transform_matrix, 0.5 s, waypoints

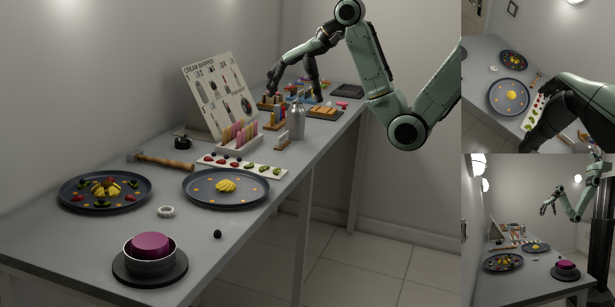R 576 -32 302, 0 0 -100, 100 0 0, 115, tips 19 -13 148, 27 125 149, 5 126 150, -16 126 145. Base. Camera 229 1365 672, 33 -87 -36, -93 -37 3
matrix: 0.000 1.000 0.000 0.576 1.000 0.000 0.000 -0.032 0.000 0.000 -1.000 0.302; gripper: 0.115; thumb: 0.019 -0.013 0.148; index: 0.027 0.125 0.149; middle: 0.005 0.126 0.150; ring: -0.016 0.126 0.145
base: 0.000 0.000 0.000

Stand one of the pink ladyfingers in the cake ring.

gripper: 0.085; index: 0.020 0.125 0.148; middle: 0.007 0.055 0.105; ring: -0.014 0.053 0.111
